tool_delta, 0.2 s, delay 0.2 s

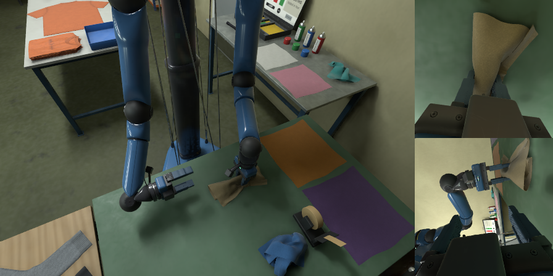R -55 734 396, 91 0 42, 0 100 0, 90. L 162 832 446, 0 100 -1, 43 -1 -90, 35. Base. Camera 1007, 1 78 63, 100 -2 0

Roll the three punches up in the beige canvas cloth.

R501500500 L501500495500500500493 B500500500
